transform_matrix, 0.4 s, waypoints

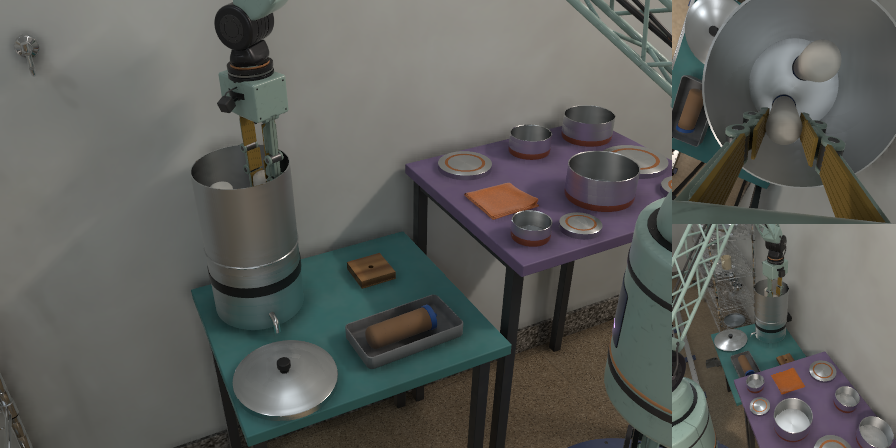R 871 14 309, 0 0 -100, 94 -34 0, 48. Base. Camera 111 1046 983, 42 -74 -53, -88 -47 -6
matrix: 0.339 0.941 0.001 0.871 0.941 -0.339 -0.004 0.014 -0.003 0.003 -1.000 0.309; gripper: 0.048
base: 0.000 0.000 0.000

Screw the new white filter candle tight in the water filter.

matrix: 0.848 0.530 -0.002 0.870 0.530 -0.848 -0.004 0.013 -0.004 0.003 -1.000 0.310; gripper: 0.039
